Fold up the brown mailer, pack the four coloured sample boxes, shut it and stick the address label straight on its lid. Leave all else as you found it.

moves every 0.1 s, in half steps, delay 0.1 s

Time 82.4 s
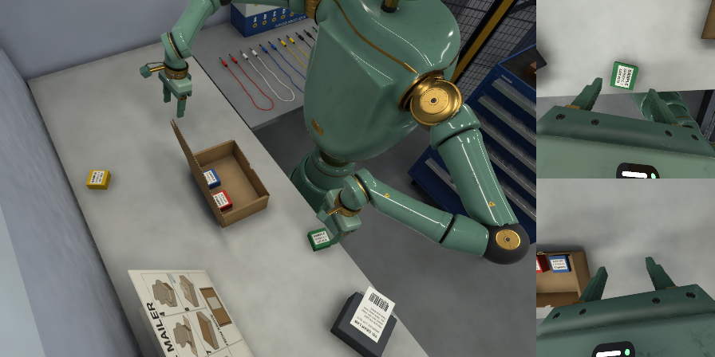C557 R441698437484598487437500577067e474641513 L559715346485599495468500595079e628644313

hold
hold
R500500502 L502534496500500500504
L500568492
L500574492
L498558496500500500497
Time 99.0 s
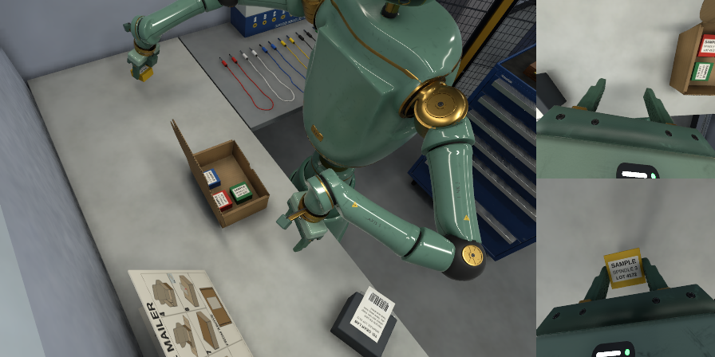C557 R401716494470594517548500588054e479646520 L531699333480598493467500594068e607650306

R576462410500474500500
R576462412500474500500
R574466414500474498500
R572466414500474498500
R574464412500474498500
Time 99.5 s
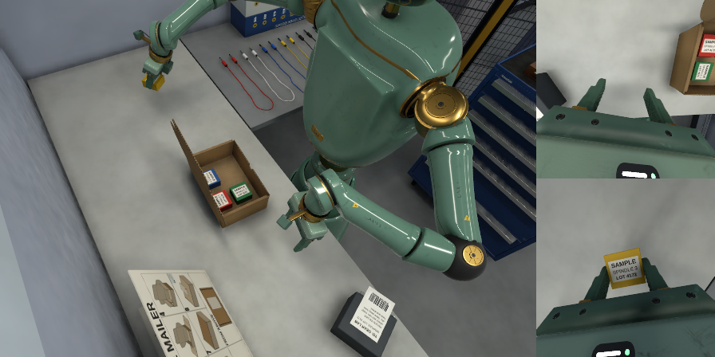C557 R418707474467594510529500596054e481643525 L531699333481598493467500594068e607650306

R574464412500474500500
R574464412498474500500e484490474
R574464412498474498500
R576464410500474498500
R576466412500474500500
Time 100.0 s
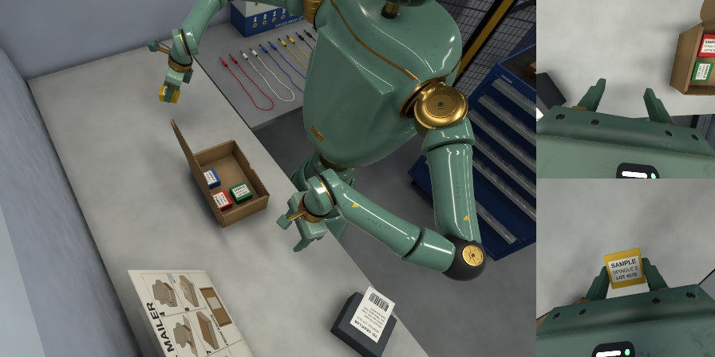C557 R437699452465594502506500600054e478642520 L531699333481598493467500594068e607650306

R576468412500474500500
R578474412500474500500
R578488412500474498500
R580504414500474498500
R582522416500474500500
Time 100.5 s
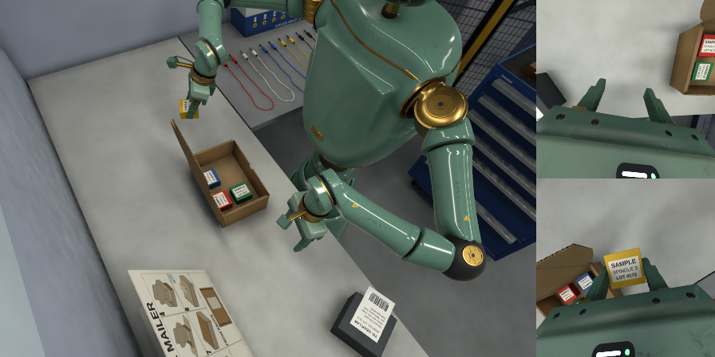C557 R457692429466594494483500598054e472641505 L531699333481598493467500594068e607650305

R578536422498474500500
R578544426498474500500
R578546428498474500500
R580548428500474500500
R574544432500476500500
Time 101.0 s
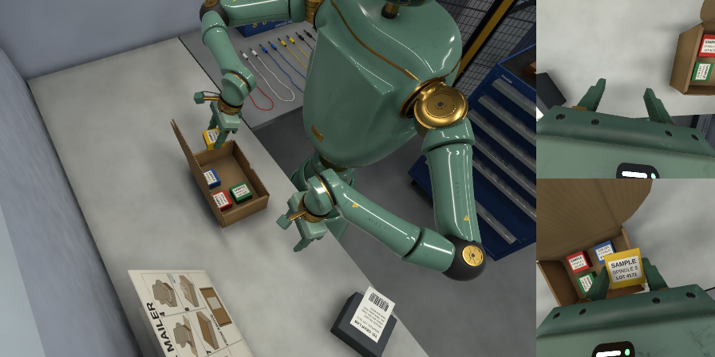C557 R477702408468594487460500592054e472649485 L531699333481598493467500594068e607650306

R548528456498484500500
R520508484
hold
hold
hold
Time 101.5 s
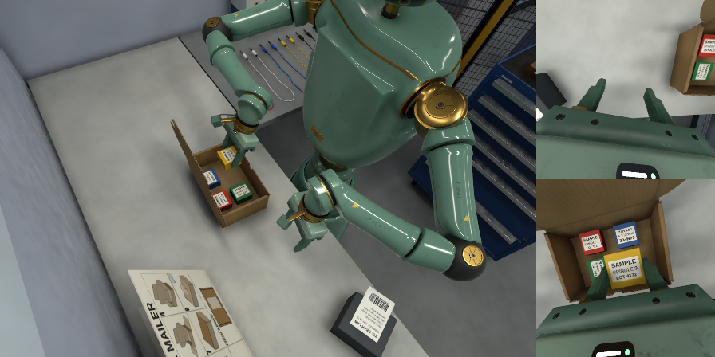C557 R488708399470594483450500587054e474654475 L531699333480598493467500594068e607650306

R500498500
hold
R498498502
hold
R500498502
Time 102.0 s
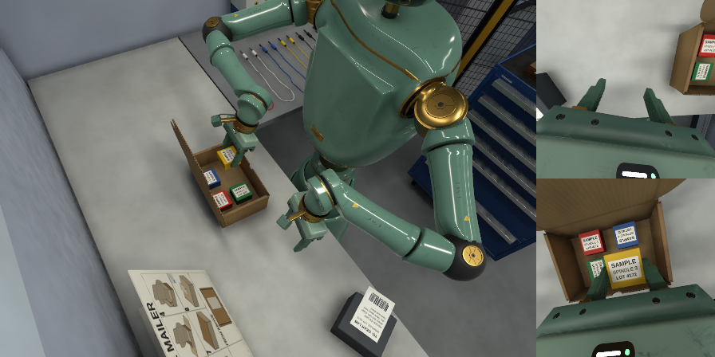C557 R487708399470594483450500587054e474654475 L531699333480598493467500594068e607650306

hold
hold
R500538508
R500576514
R500598514
R502594508500500500500
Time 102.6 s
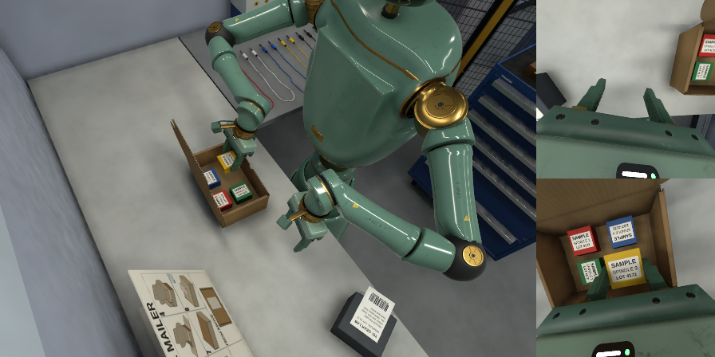C557 R487719401470594483450500587054e476659477 L531699333480598493467500594068e607650306

R502572504
R502542502500498500500
R502516500
hold
hold
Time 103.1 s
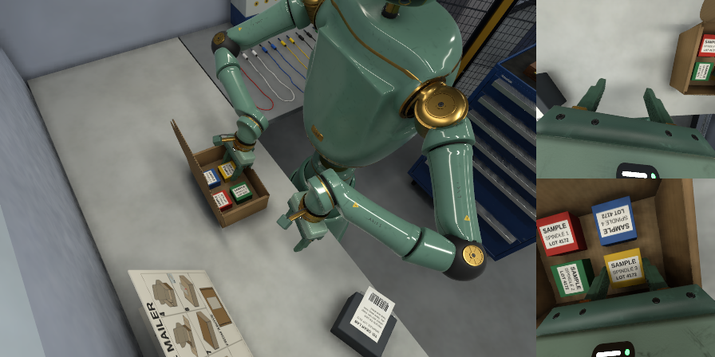C557 R487732401470594483449499586054e480667478 L531699333480598493467500594068e607650306

hold
R502504500500500498514 L482490504502514504483
R502496500500500498513 L462480508506528508500
R500454500 L452474510506536510500
R498410500498500500460 L452476510506536510500
R498388498498498500460 L454474510506536510500
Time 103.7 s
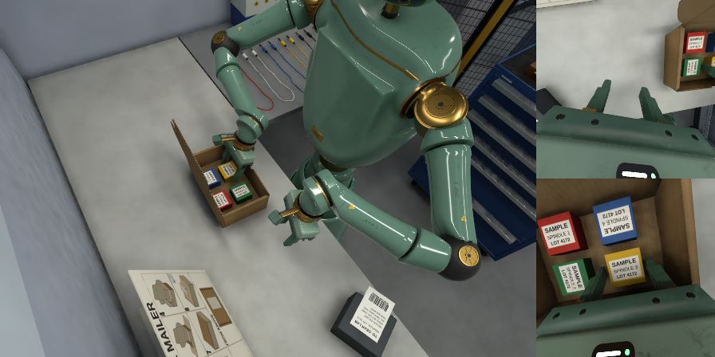C557 R487729401470594483449500586067e479666478 L524696335476597499482496598051e604650306

R496388496500494500462 L456476512508536510500
R490400490498482502500 L454476512506536510500
R484416486498470504500 L454476512506536510500
R480428484496462504500 L454474512506534510500
R478432482496462504500 L456474512508534510500
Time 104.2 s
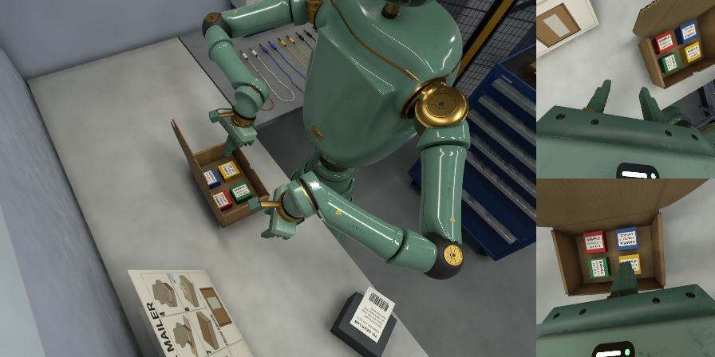C557 R485703399471593477439501579000e473653479 L512690337470595514516490598051e597652307

R478436482496462504500 L456474510506536510500
R480436484496462504500 L456476510506536510500
R480436484494462504500 L456474510506534510500
R480436484494462504500 L456474512506534510500
R482436482494460504500 L456474512506536510500
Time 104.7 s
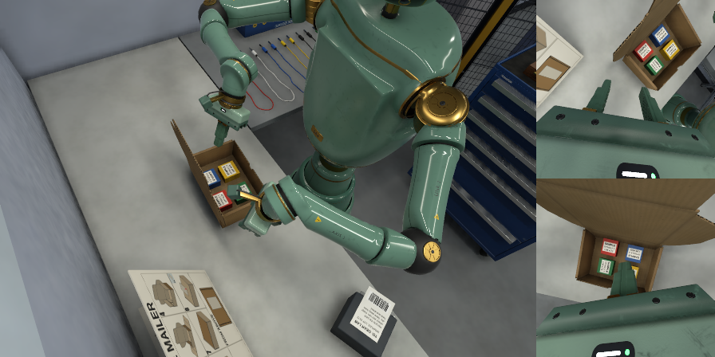C557 R480686395478591465416501554000e471645484 L501683340470591529547487587051e586653309

R482438484494462504500 L458476510506534510500
R480436484494462504500 L458476510506534510500
R480436484496462504500 L456474510506534510500
R482436484496462504500 L456474510506536508500
R482438484494462504500 L458480512506534508500
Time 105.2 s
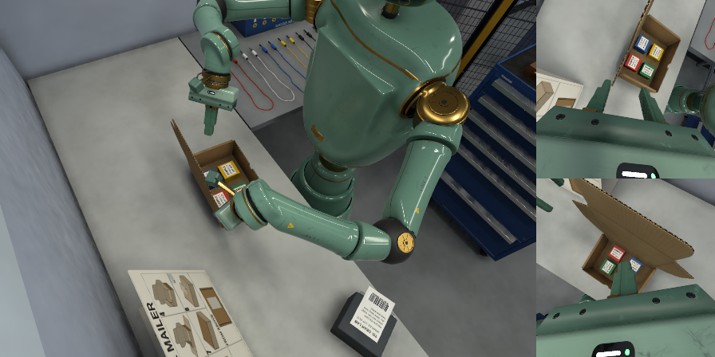C557 R475669390490588454402500521000e470640485 L490677343475586544573487567051e573652314

R478444482494462504500 L462512528504526508500
R472454480494462504500 L466548544504516506500
R466466476494462504500 L472576554502508504500
R460478472494462506500 L478580552500502502460
R454488468496462506500 L488554532498498500460
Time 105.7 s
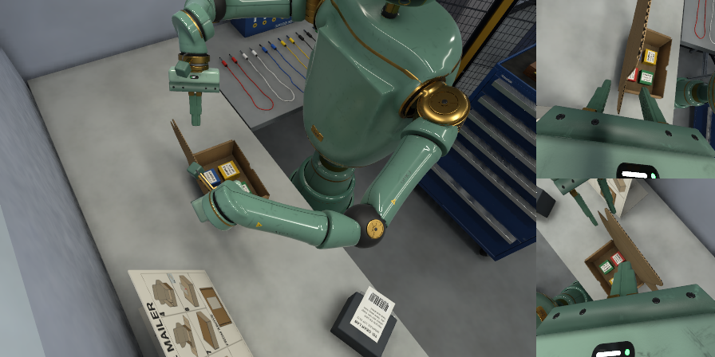C557 R468656385504586449401497487000e469637481 L480684352481583552586489549051e562655323

R450496466496462506500 L496520512498498500460
R448504464494462506500 L502502500500498500488
R454518466494464504500
R478554472496476504500 L502500500500500500500
R502582478498490504500
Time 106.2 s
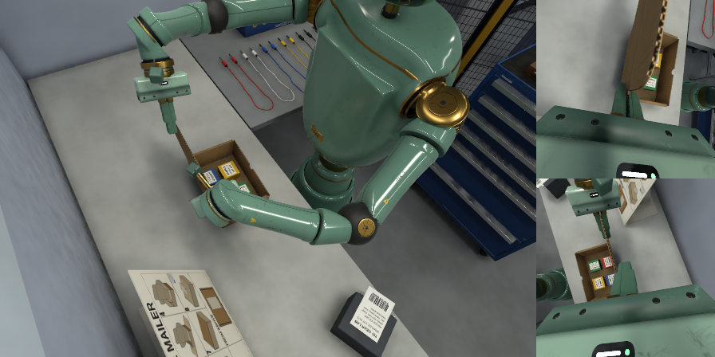C557 R455656376519584449412492454000e472637467 L478690356481584551586489550003e561659326

R510564488
hold
R502502500500500500500
hold
hold
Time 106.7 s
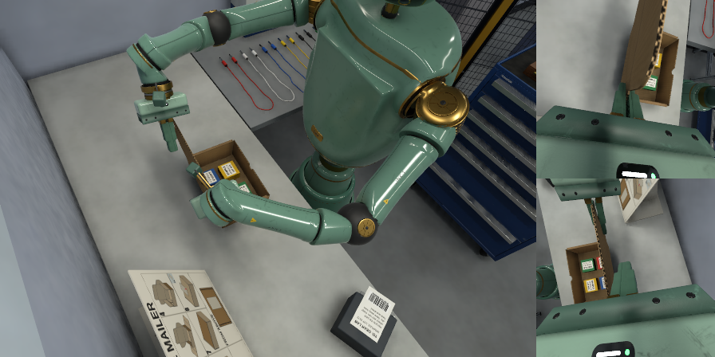C557 R456667373520583449414490450000e473644465 L478690356480584551586489550003e561659325

hold
hold
R502498502
hold
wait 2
R526494510
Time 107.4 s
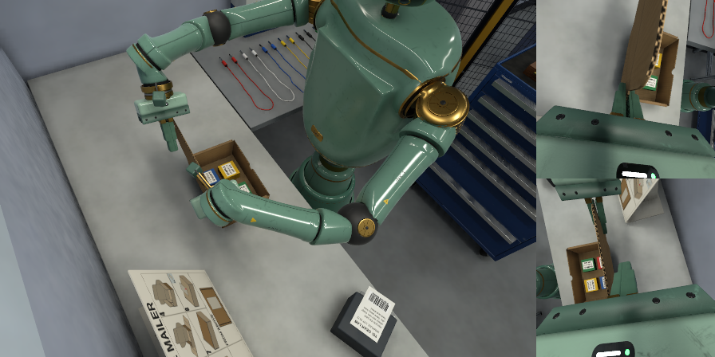C557 R456667373520583449414490450000e473644465 L478690356480584551586489550003e561659325

R550490520
R558492522
R554498518
R552506512e502520522
R552518510
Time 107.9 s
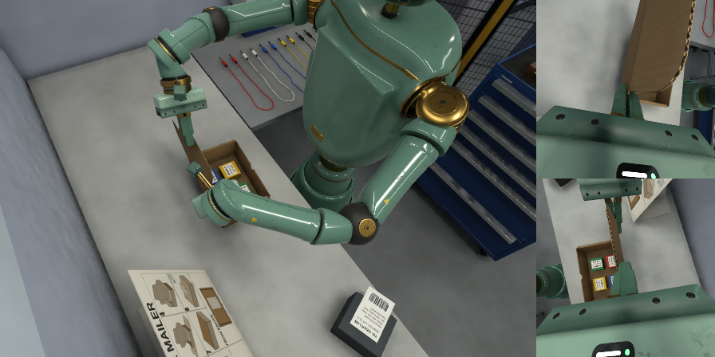C557 R467666378519584449414490451000e472646472 L479690356481584551587490549003e561659325

R544534508
R530550506
R516558504
R508558504
R508552504
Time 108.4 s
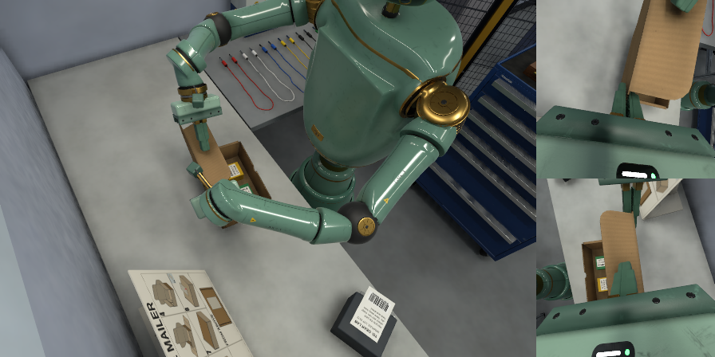C557 R474675380521583449414490450000e473652476 L478690356482584552587489548003e560659326

R508544504
R502538502
R496534498
R494526498
hold
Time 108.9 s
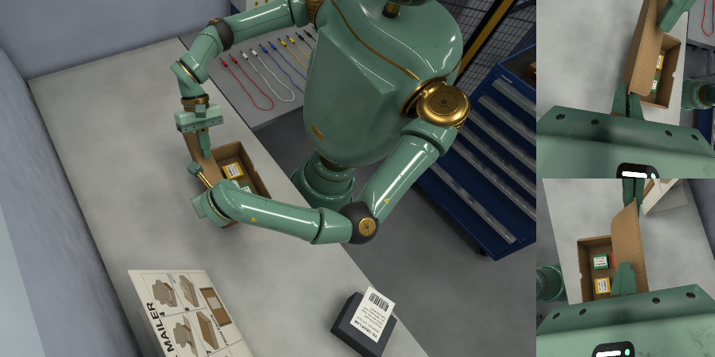C557 R475683380520583448414490450000e475658478 L479690356481584551587490548003e561659326

hold
hold
R538502522
R570496548
R558492574504500496500
R522496588506500492500
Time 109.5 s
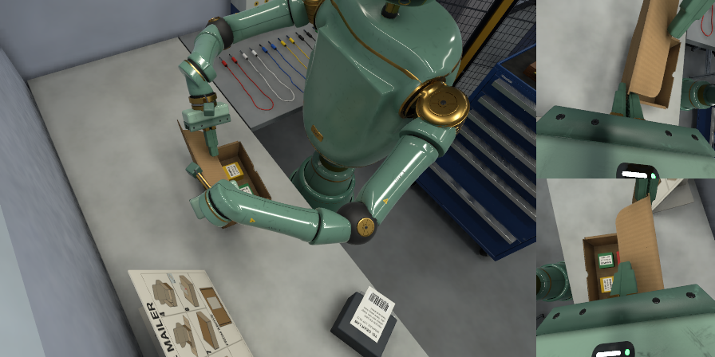C557 R481683385520583448414490450000e475659483 L478690356482584552587489548003e560658326

R482504596508498488500
R458508598508498486500
R446510598508498486500
R442510596510498486540
R434508590510500486540e510486550
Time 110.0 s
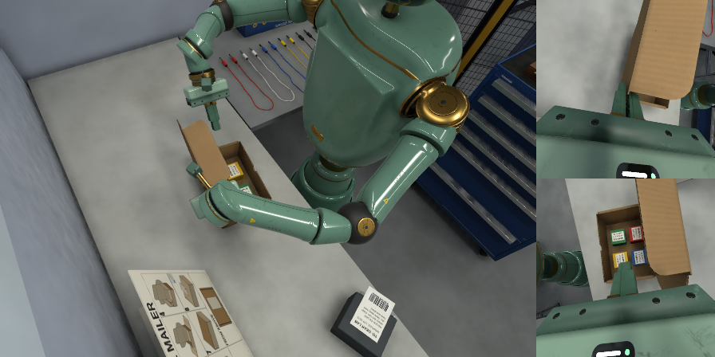C557 R477683408528584453414500450000e476656503 L478690356482584552587489548003e560658326

R424502576508500488535
R412494542506500492500
R398484508
R394480484502500498500
R400480476
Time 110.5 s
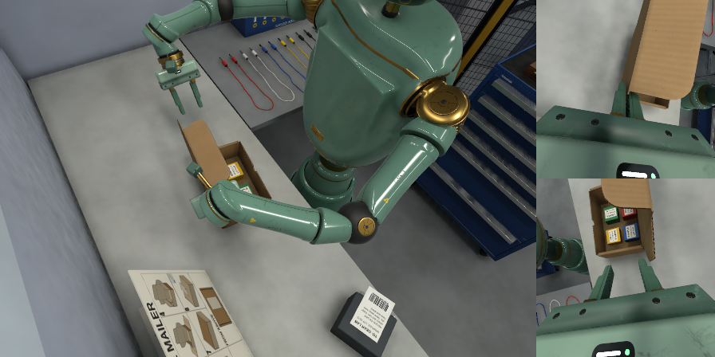C557 R456683422535583458414511450044e475651506 L478690356482584552587489548003e560658326

R438486482
hold
R496498500
R500498500500500502500
R504502498 L500500502502496500516
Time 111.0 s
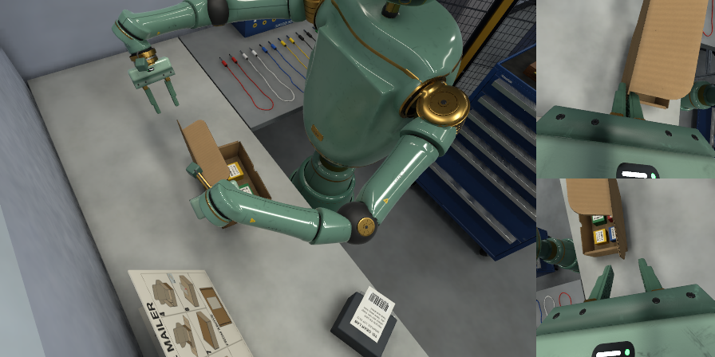C557 R443680419536583458414512450044e472647495 L478690356482584552587489548003e560658326

R524524486500506502500
R544546474500512500500 L502502496
R548564464500510500500 L516506476500502502500
R536566464 L530512454500504502500
R522546474 L536516442500506500500
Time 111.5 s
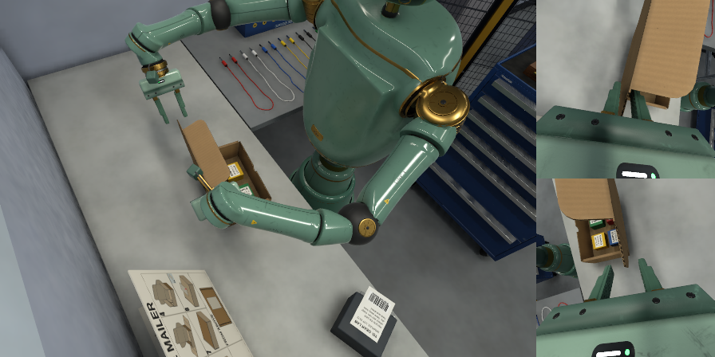C557 R450688414533584456412511454044e474653497 L479691354481583552587489549019e562659325

L536516444500506500500
L524510466
L510502490498502500500
hold
R500500500500500500460 L498498502500502500481
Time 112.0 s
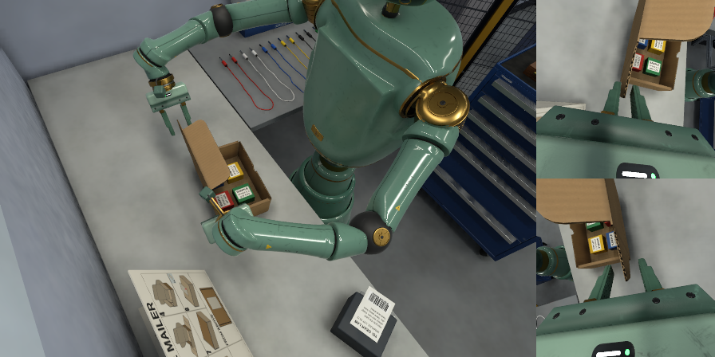C557 R452694411533584456412511455044e475657495 L486694343483583553588489546019e568660321

R500500500500500500460 L500500500
R502498500500500500461 L500500500500500500500
L502498502
hold
hold
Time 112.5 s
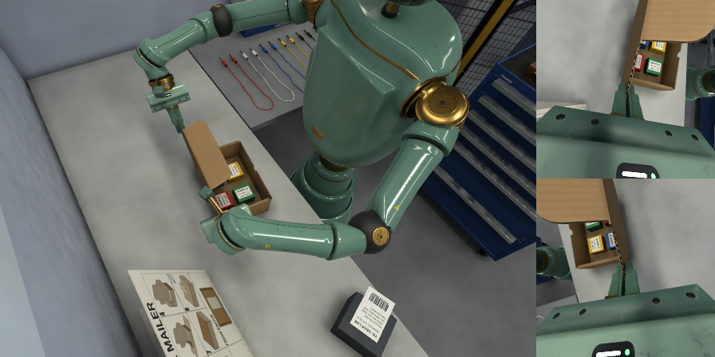C557 R452694411533584456411511455002e475657495 L486694343483583552589490545002e567660321

hold
R508496502500514500500 L508498506500486498500
R512496504502528500500 L512498508498472498500e532518488
R516496506502536502500 L516498510498466498500
R516496504502536500500 L514498512498466496500
R516496504502536500500 L512498512498464496500
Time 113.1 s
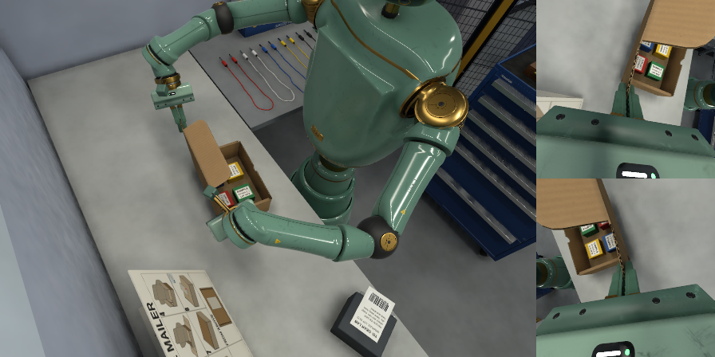C557 R454694412524585452405510470002e476658501 L487694344474584547580491560002e573663319

R516494502504534500500 L512498512498464496500
R516494502504534500500 L512498514498466494500
R516494500504534500500 L512498514498466494500
R516494498502536502500 L512498514498466496500
R516494498502536502500 L510498514498466496500
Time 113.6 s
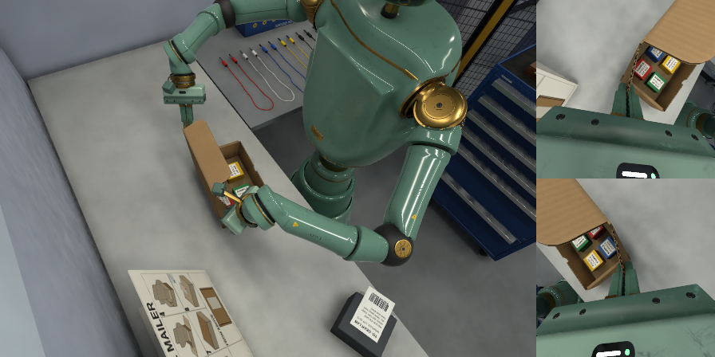C557 R457694412507586450401510503002e478657508 L490694347462586535556491583002e581664316

R516494498504534502500 L510498516498466494500
R516494496504534502500 L508500516498466494500
R514494494504534502500 L508500514498466494500
R516494494502534502500 L508500516498466496500
R516496494502534504500 L508502516496466496500
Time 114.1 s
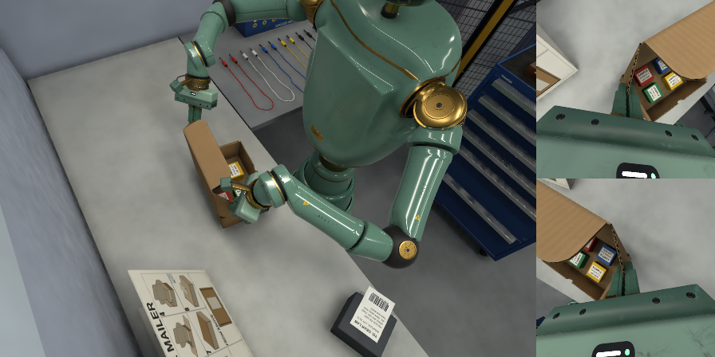C557 R461694412489588453407508536002e478656509 L491693350454587518526493596002e583664315

R518496496500534508500 L508502518496466498500
R520496494500534510500 L508504518494466502500
R520498494498534510500 L508506518494466504500e486514514
R518498492498532510500 L508506518496466504500e482516518
R518500492498532510500 L506506518496466504500
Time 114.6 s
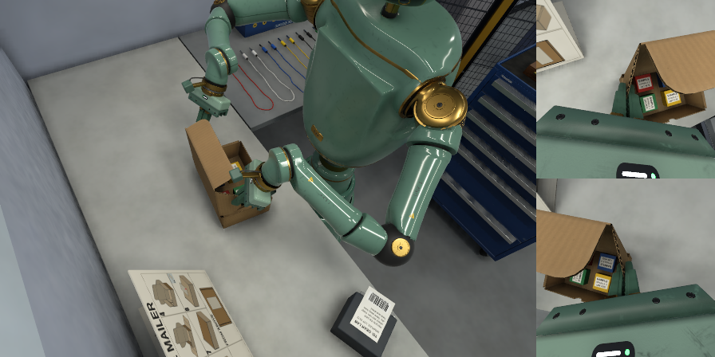C557 R465694410470587460423503564002e477658504 L493693354449586498494498600002e581665317

R518500490496534510500 L506508518496466504500
R518500490496534510500 L506508516496466504500
R516500490496534510500 L504508516498464506500
R516500488496532508500 L502508516498464506500
R514500488494532508500 L500510516498464506500
